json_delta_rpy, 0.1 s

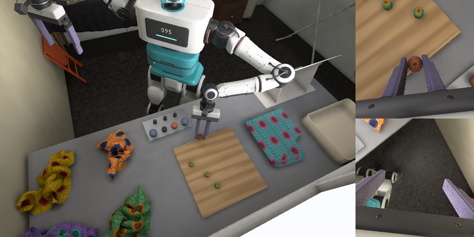R 385 -356 425, 0 0 -100, 0 -100 0, 128. L 396 285 72, 40 8 -91, 19 -98 0, 32. Base. Camera 858 283 954, -50 -14 -85, -34 94 5

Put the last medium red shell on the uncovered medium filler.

{"left": {"position": {"x": -2.6, "y": -21.5, "z": 0.1}, "rotation": {"roll": 0.1, "pitch": 0.0, "yaw": -1.2}, "grip": 0.24}}
